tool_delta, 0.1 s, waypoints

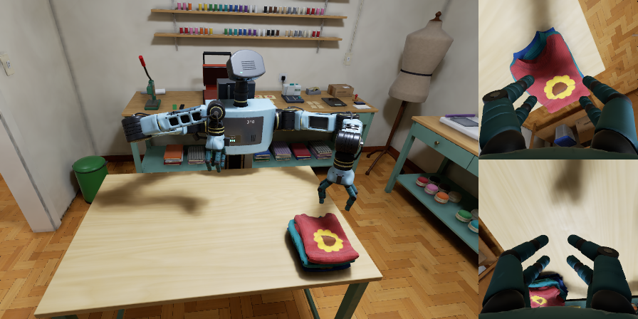R -71 557 842, -1 99 -14, 22 14 97, 27, tips 18 -22 131, 19 22 131, -19 21 131, -19 -22 131. L 359 586 688, 2 99 -13, 88 -7 -46, 70, tips 18 43 131, 19 -43 131, -19 -43 131, -19 43 131. Base. Camera 788, 2 53 85, 100 -4 0

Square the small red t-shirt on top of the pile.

R500500500500500499501t500500500i500500500m500501500r500500500 L548522496500500498501t500500500i500500500m500500500r500501500 B500500459
